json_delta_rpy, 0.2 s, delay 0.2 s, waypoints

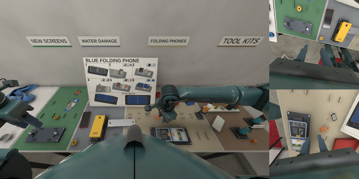R 343 -155 891, 3 -10 -99, 93 36 -1, 26. L 248 385 1030, 0 -1 -100, 1 -100 1, 43. Base. Head 0 46. Camera 110 0 1360, 69 0 -72, 0 -100 0

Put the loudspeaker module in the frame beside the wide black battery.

{"right": {"position": {"x": 64.5, "y": 66.1, "z": -10.8}, "rotation": {"roll": 5.7, "pitch": 1.8, "yaw": 21.5}}, "left": {"position": {"x": 0.9, "y": -0.7, "z": 0.3}}, "base": {"forward": -0.3, "left": 0.1, "turn_left": 0.0}, "head": {"pan": 0.1, "tilt": -0.1}}
